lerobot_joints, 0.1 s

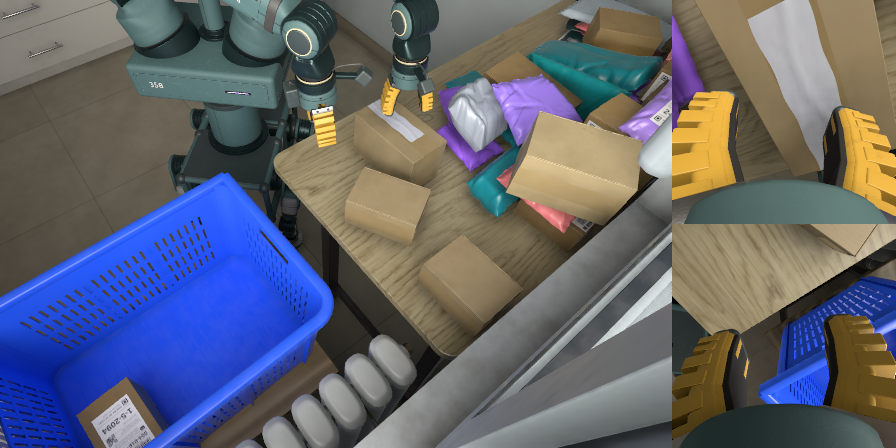R joints -46 66 19 65 -31 67 -40, 417 346 431, 4 8 -100, 92 37 7, 51. L joints 41 3 -13 127 -20 29 -26, 275 509 376, 8 7 -99, 23 -97 -5, 56. Torso joints 25. Camera 1010 447 1021, -54 -6 -84, -13 99 1
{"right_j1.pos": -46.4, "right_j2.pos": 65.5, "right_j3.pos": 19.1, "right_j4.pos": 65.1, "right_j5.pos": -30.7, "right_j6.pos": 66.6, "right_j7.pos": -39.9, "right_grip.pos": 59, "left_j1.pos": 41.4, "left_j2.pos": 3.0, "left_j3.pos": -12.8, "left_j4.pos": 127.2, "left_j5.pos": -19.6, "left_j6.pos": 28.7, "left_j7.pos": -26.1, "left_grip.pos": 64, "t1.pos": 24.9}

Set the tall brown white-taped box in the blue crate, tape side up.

{"right_j1.pos": -48.4, "right_j2.pos": 69.4, "right_j3.pos": 21.1, "right_j4.pos": 61.8, "right_j5.pos": -32.5, "right_j6.pos": 64.8, "right_j7.pos": -46.2, "right_grip.pos": 57, "left_j1.pos": 44.2, "left_j2.pos": 2.8, "left_j3.pos": -12.9, "left_j4.pos": 126.4, "left_j5.pos": -16.2, "left_j6.pos": 28.0, "left_j7.pos": -48.1, "left_grip.pos": 57, "t1.pos": 25.0}
